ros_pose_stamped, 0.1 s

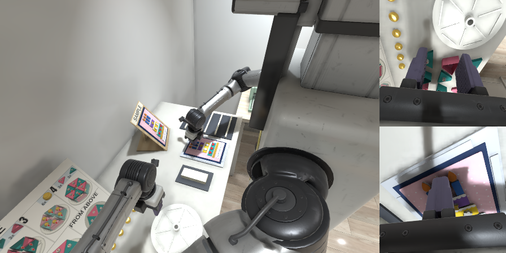R 395 -250 31, 12 -3 -99, -23 -97 0, 0. L 354 193 184, 0 0 -100, -100 -6 0, 44. Base. Camera 111 383 763, 32 -67 -67, -92 -40 -4
right_pose: {position: {x: 0.3945, y: -0.2502, z: 0.0305}, orientation: {x: 0.992, y: -0.114, z: 0.060, w: 0.007}}
right_gripper: {position: 0.0000}
left_pose: {position: {x: 0.3540, y: 0.1925, z: 0.1835}, orientation: {x: 0.729, y: -0.685, z: 0.000, w: 0.000}}
left_gripper: {position: 0.0444}
base: {forward: 0.0000, left: 0.0000, turn_left: 0.000}

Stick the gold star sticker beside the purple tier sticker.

right_pose: {position: {x: 0.3943, y: -0.2494, z: 0.0230}, orientation: {x: 0.992, y: -0.114, z: 0.060, w: 0.007}}
right_gripper: {position: 0.0002}
left_pose: {position: {x: 0.3539, y: 0.1927, z: 0.1835}, orientation: {x: 0.729, y: -0.685, z: 0.000, w: 0.000}}
base: {forward: -0.0001, left: 0.0000, turn_left: 0.000}
